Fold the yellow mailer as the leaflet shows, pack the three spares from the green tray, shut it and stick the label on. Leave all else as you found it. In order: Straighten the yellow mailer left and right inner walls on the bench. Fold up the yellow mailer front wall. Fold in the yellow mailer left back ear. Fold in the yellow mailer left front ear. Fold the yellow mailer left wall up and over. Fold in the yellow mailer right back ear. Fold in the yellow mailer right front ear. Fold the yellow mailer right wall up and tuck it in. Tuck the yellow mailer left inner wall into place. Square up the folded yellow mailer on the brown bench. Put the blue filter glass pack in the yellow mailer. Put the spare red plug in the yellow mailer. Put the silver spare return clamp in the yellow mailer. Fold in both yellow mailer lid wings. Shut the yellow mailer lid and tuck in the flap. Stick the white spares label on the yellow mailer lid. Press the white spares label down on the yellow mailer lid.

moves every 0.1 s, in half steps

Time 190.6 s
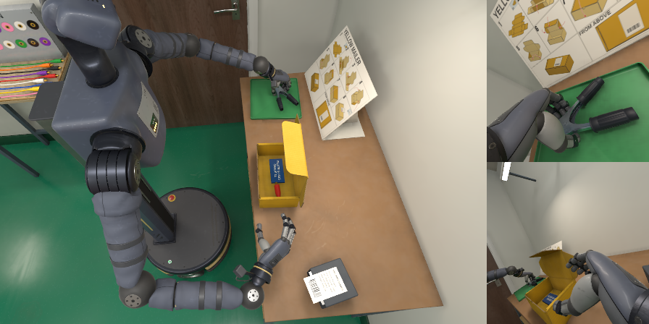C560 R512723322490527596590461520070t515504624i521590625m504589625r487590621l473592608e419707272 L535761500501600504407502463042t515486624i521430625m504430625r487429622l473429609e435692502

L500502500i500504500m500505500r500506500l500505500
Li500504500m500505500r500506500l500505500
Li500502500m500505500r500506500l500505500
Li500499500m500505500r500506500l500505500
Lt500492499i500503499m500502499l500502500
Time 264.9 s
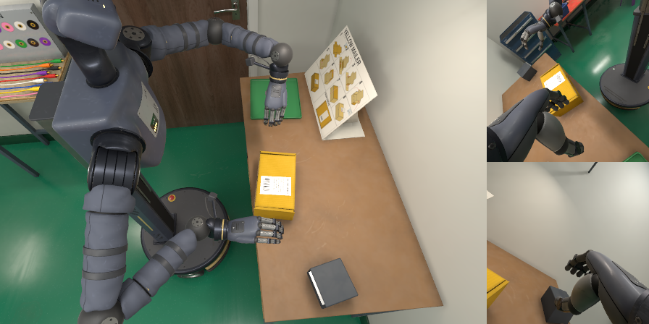C560 R511717313574567497567426497056t515511624i521582626m504582626r488583621l473584609e411682253 L514711426496598520513481597080t515501624i521406625m504405625r487405621l473405606e465670492

L500500502500498500500
R498498502
hold
hold
hold
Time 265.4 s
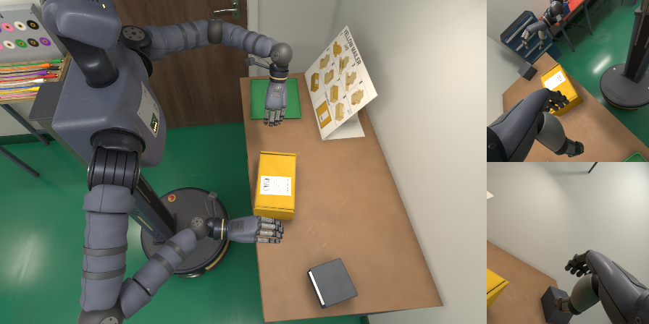C560 R511717313574567497567426497056t515511624i521582626m504582626r488583621l473584609e411682253 L514711426496598520513481597080t515501624i521406625m504405625r487405621l473405606e465670492

hold
hold
hold
hold
hold
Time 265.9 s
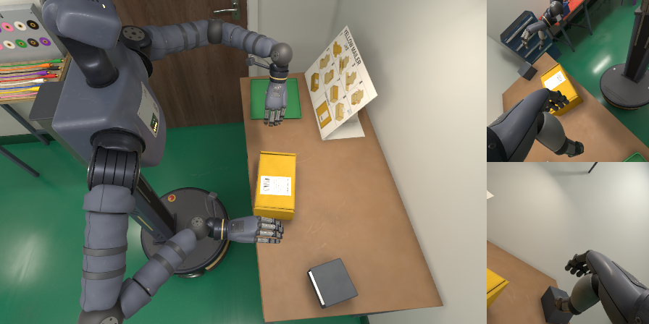C560 R511717313574567497567426497056t515511624i521582626m504582626r488583621l473584609e411682253 L514711426496598520513481597080t515501624i521406625m504405625r487405621l473405606e465670492

hold
hold
hold
hold
hold
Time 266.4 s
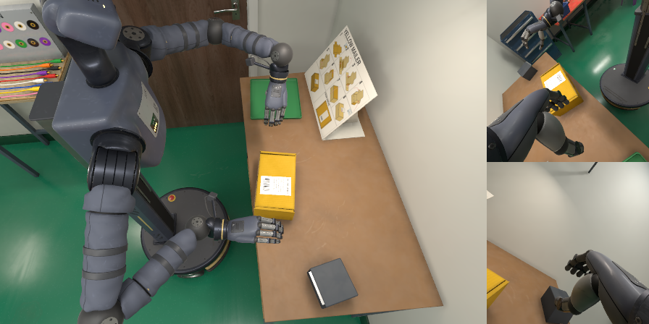C560 R511717313574567497567426497056t515511624i521582626m504582626r488583621l473584609e411682253 L514711426495598520513481597080t515501624i521406625m504405625r487405621l473405606e465670492

done
